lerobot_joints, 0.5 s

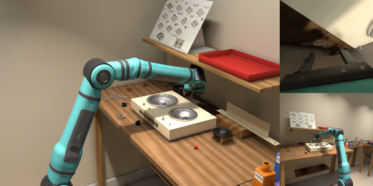R joints 19 19 87 47 58 -76, 914 -151 79, 53 48 -70, -62 78 6, 78. Base. Camera -606 -1194 826, 67 64 -38, 69 -72 -1
{"j1.pos": 19.2, "j2.pos": 18.9, "j3.pos": 87.0, "j4.pos": 47.0, "j5.pos": 58.4, "j6.pos": -76.2, "grip.pos": 71, "forward.pos": 0.0, "left.pos": 0.0, "turn_left.pos": 0.0}

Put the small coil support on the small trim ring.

{"j1.pos": 17.7, "j2.pos": 25.8, "j3.pos": 78.6, "j4.pos": 41.5, "j5.pos": 64.8, "j6.pos": -83.3, "grip.pos": 71, "forward.pos": -0.1, "left.pos": 0.1, "turn_left.pos": 0.0}
